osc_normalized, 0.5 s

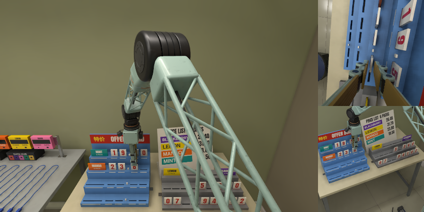R 811 365 221, 0 0 -100, 100 0 0, 18. Base. Camera 73 210 857, 94 0 -34, 0 -100 0

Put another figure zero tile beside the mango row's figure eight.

[-0.265, -0.423, 0.029, 0.000, 0.000, 0.000, 0.80, 0.000, 0.000, 0.000]
